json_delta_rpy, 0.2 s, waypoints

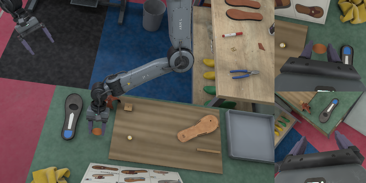R 472 -55 257, -7 62 -78, 100 4 -6, 94. L 490 384 89, 43 41 -80, 69 -72 0, 48. Base. Camera 607 686 1119, -35 -30 -89, -76 64 8

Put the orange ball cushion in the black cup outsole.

{"right": {"position": {"x": 0.0, "y": 0.3, "z": 0.0}}, "left": {"position": {"x": 3.9, "y": -52.3, "z": 0.0}, "rotation": {"roll": 0.0, "pitch": 0.0, "yaw": -1.9}, "grip": 0.41}, "base": {"forward": -0.1, "left": 0.2, "turn_left": 0.0}}
